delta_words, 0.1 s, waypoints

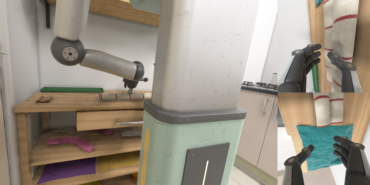R 171 97 941, -11 97 22, -40 -24 88, 53, tips 0 -37 145, 23 35 147, 0 34 147, -23 35 147. L -52 147 894, -18 57 80, 13 82 -56, 17, tips 0 19 145, 23 -16 146, 0 -16 147, -23 -15 146. Base. Camera 1014, 2 19 98, 100 -8 0

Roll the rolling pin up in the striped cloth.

R down 1 tipaway 0 close 1t500500500i500500500m500500500r500500499 L right 6 down 6 near 12 tipaway 0 close 2t500499500i500500500m500500500r500500500 B499500500
